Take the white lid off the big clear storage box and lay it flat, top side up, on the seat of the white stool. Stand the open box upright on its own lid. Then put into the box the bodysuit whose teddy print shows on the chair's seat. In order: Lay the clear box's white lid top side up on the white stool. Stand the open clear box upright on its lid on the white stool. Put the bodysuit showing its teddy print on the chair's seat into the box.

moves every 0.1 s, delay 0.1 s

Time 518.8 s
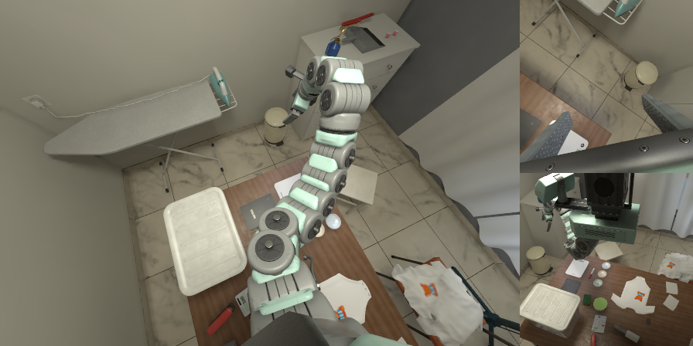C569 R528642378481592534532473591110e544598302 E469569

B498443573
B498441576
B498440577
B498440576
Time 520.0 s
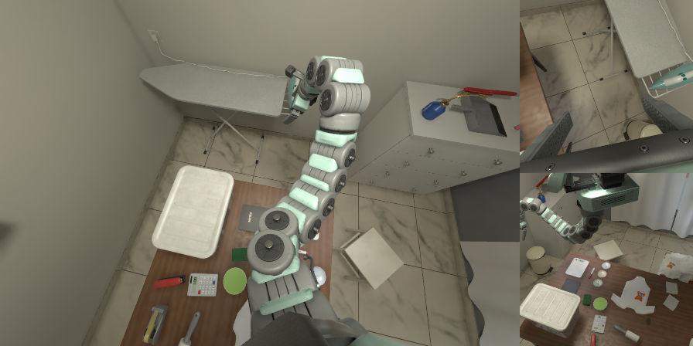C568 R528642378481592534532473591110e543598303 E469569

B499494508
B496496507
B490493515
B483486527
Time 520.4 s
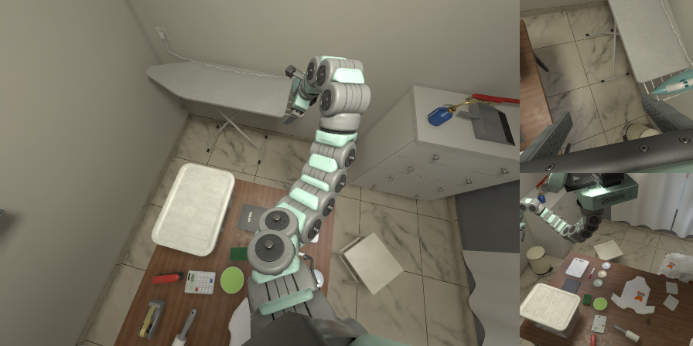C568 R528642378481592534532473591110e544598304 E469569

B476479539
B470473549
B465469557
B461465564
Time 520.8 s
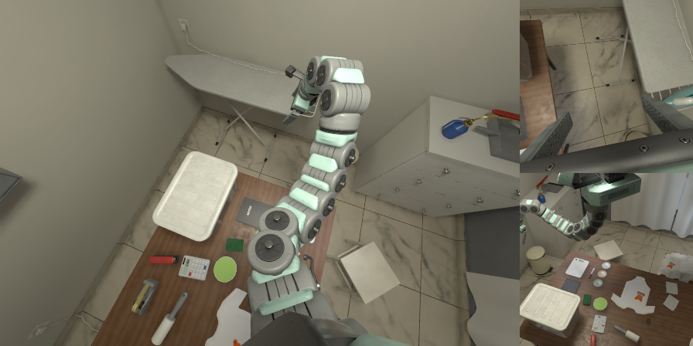C568 R528642378481592534532473591110e544598304 E469569

B458461570
B455458574
B454457576
B454458577
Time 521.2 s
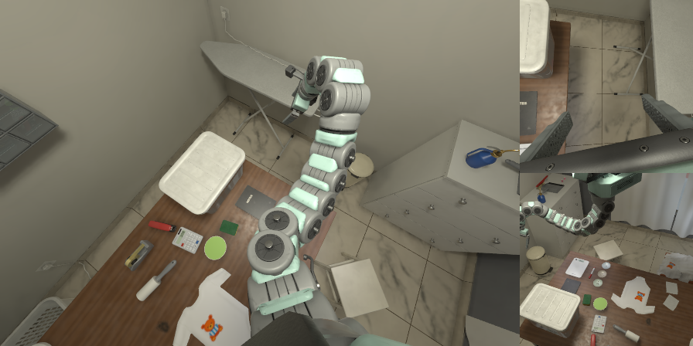C568 R528642378481592534532473591110e543598305 E469569

B455458576
B457460573
B459462569
B463466563
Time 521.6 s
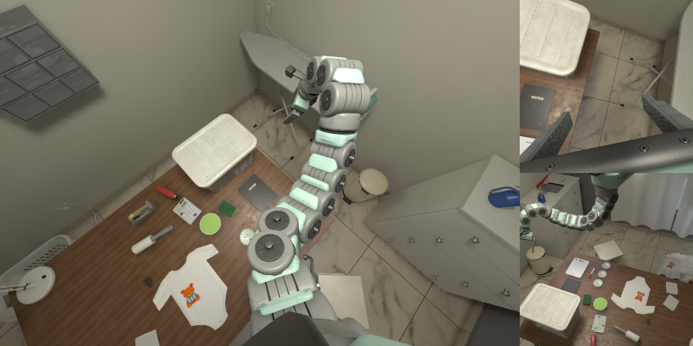C569 R528642378481592534532473591110e544598304 E469569

B467470555
B472475545
B478481535
B485487525
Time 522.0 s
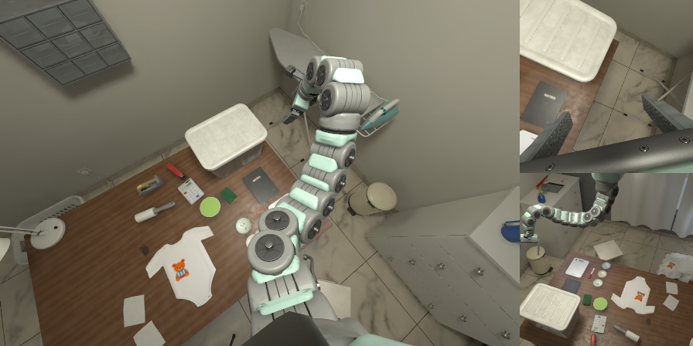C569 R528642378481592534532473591110e543598304 E469569

B492493514
hold
hold
hold
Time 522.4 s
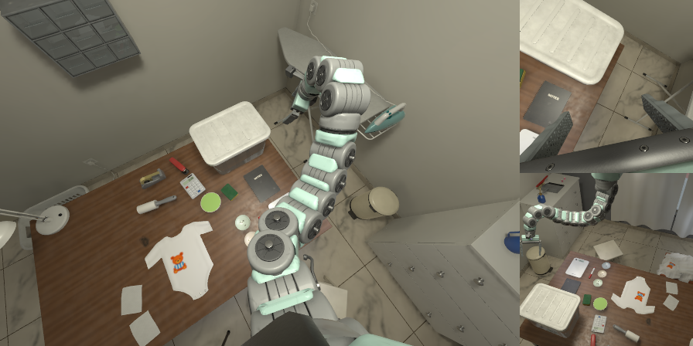C568 R528642378481592534532473591110e544598304 E469569

hold
R499503504502497499460
R497508509505492497460
R495514516509486494460
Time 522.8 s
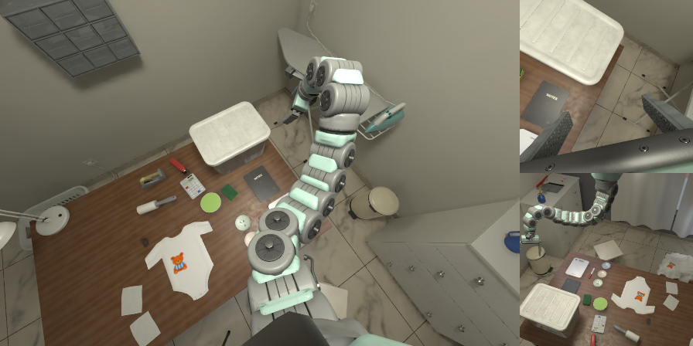C568 R528643379481592536529471591110e543599304 E469569

R494519522513481492500
R491523525516477490460
R490524527518476488460
R489524527519476486467
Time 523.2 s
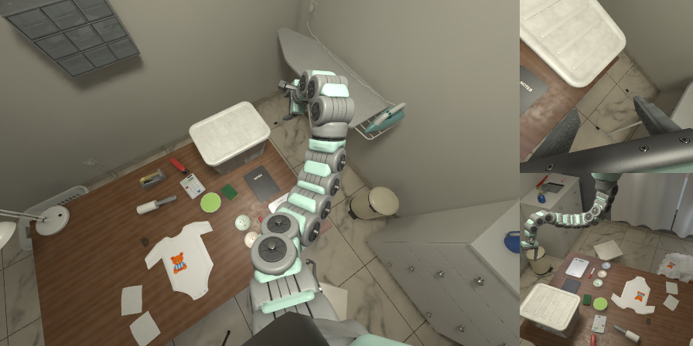C568 R524652389480586547498452588081e542607304 E469569

R488525524520476486500
R487524521520477485500
R487523519521478485500
R485522515521480484500
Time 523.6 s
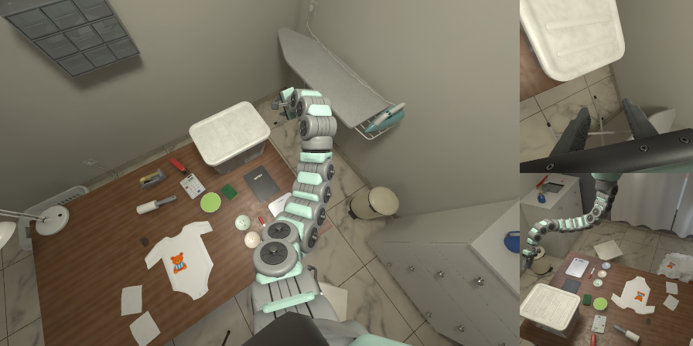C568 R519662398478576562459436565052e539621301 E469569

R486521512521482483500
R484520508521483483500
R484519504522484482500
R483517499523486482500
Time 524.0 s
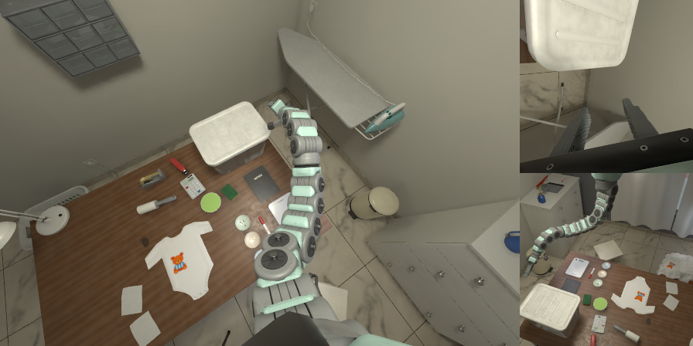C568 R513671403476561576430435530052e536635294 E469569

R481517495522488483500
R482514490522490483500
R483512485523491482500
R486510480523492480500
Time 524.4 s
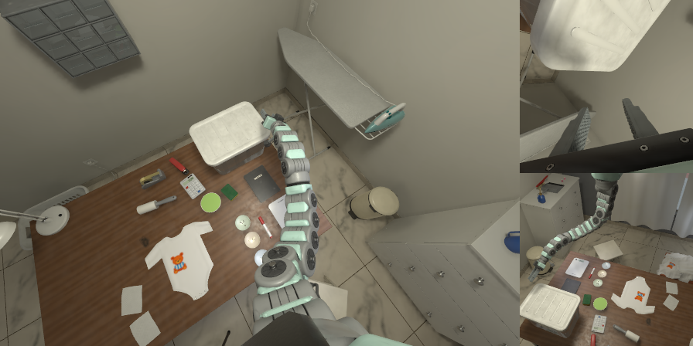C568 R505677401475541588413451498052e533649283 E469569

R488508476522493479500
R489506471521493477500
R491503468521492475500
R492502465520492473500
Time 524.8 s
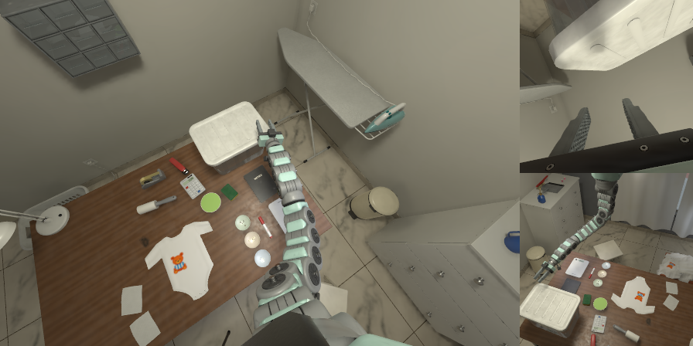C568 R501680390475521594404485478052e533660268 E469569

R493501464520492471500
R493502463520492470500
R493502464519491469500
R493507465518492469500
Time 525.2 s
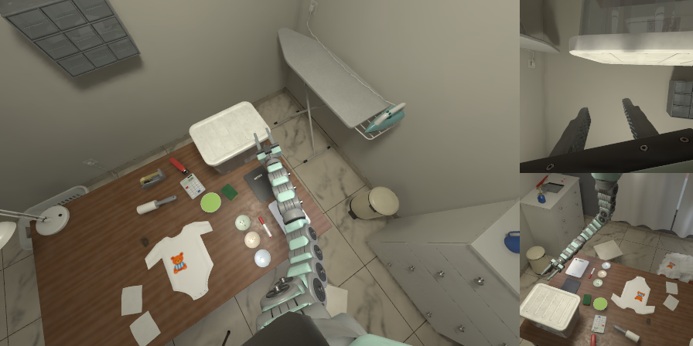C568 R498681375470506595411533470052e535667254 E469569

R492512467518492468500
R489519469518492467500
R487524472517492466500
R482528478516493467500
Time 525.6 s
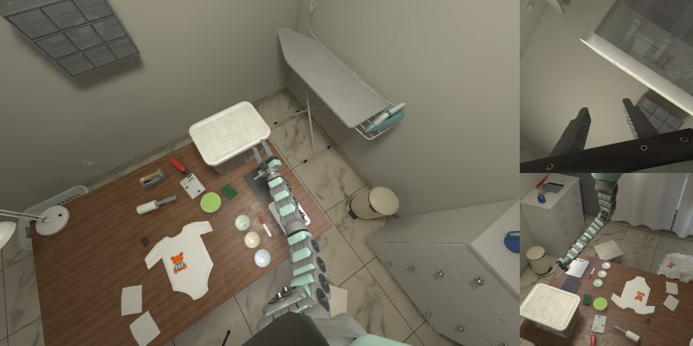C569 R494687361460499592441577475052e538672243 E469569

R480529482516493467500
R477525487515493470500
R479522492513494473500
R482515496510495481500
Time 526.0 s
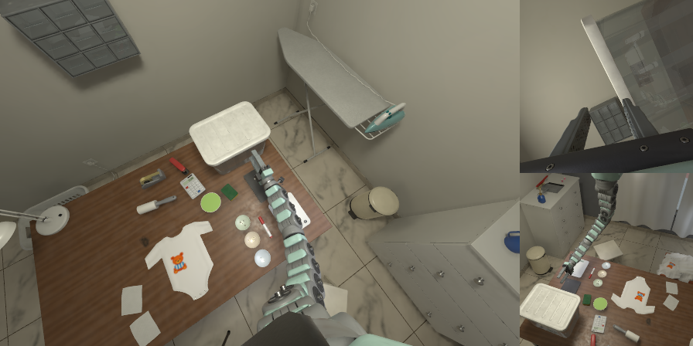C568 R486698354451499587484598492052e534677240 E469569

R488509499507496487500
R496505500
R499501500
hold
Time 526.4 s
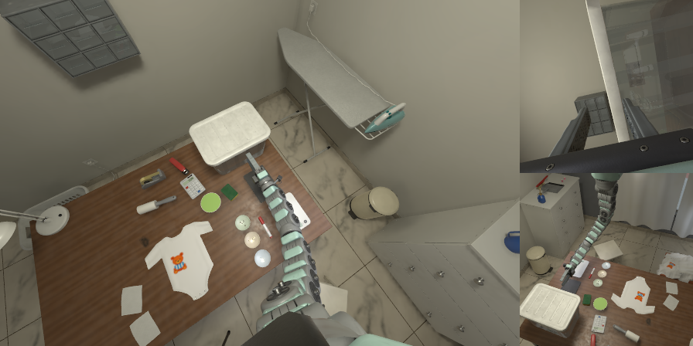C568 R482702353447500585500600500052e532678242 E469569

R500499500500500500500
hold
R499501501
R497502504
R494503508
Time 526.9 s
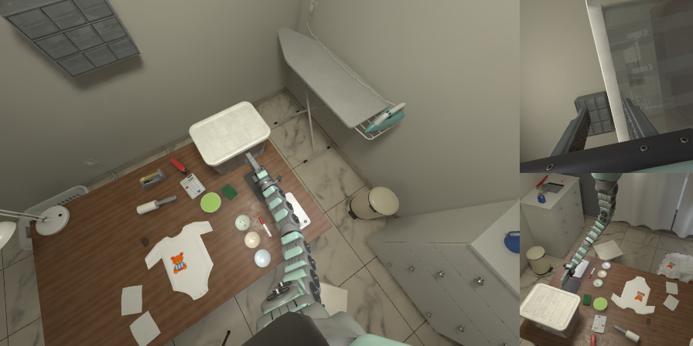C568 R481702353447500585500600500052e532678242 E469569

R491504511
R488505514
R488507515
R490506514499501499500
